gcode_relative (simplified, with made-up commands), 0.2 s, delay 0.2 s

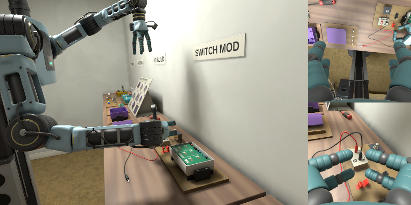R 499 -222 103, 48 82 -32, 87 -48 10, 17, tips 19 -17 109, 19 16 109, -19 16 109, -19 -16 109. L 519 -5 436, 0 0 -100, 0 -100 0, 112, tips 19 66 131, 19 -66 131, -19 -66 131, -19 66 131. Base. Camera 235 -852 361, 35 91 -21, 92 -37 -7

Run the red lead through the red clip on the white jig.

T1 G91 G1 X2.7 Y2.4 Z-8.0 A-10.4 B5.3 C3.3 S17.3
